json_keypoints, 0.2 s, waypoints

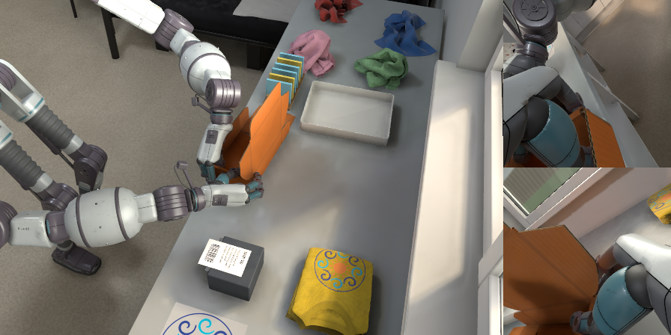R 781 -34 804, 10 92 -37, 99 -11 -1, 30, tips 26 33 153, 30 83 154, 6 84 154. L 680 -20 755, 17 -2 -98, 2 100 -2, 22, tips 20 -31 153, 30 -72 155, 6 -76 153. Base. Camera 1067 -850 1830, -21 63 -75, 95 32 0
{"right": {"points": [768.5, -144.4, 848.3, 755.8, -30.7, 804.2, 805.7, -36.4, 803.7], "thumb": [26.2, 32.9, 153.4], "index": [29.9, 83.4, 154.3], "middle": [6.0, 83.5, 154.3]}, "left": {"points": [659.1, -17.2, 872.7, 680.4, 1.1, 754.1, 679.6, -41.2, 755.0], "thumb": [20.3, -31.3, 153.1], "index": [30.4, -72.0, 155.0], "middle": [6.3, -76.1, 153.1]}, "base": [0.0, 0.0, 0.000]}

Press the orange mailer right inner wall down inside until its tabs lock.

{"right": {"points": [768.6, -144.2, 836.2, 755.5, -30.7, 791.5, 806.0, -36.4, 791.1], "thumb": [16.7, 31.8, 152.8], "index": [29.8, 83.8, 154.2], "middle": [6.0, 83.6, 154.3]}, "left": {"points": [659.9, -17.0, 871.1, 680.9, -6.0, 752.7, 680.3, -33.7, 753.3], "thumb": [23.3, -52.3, 148.0], "index": [28.9, -56.0, 149.0], "middle": [6.4, -72.3, 151.9]}}
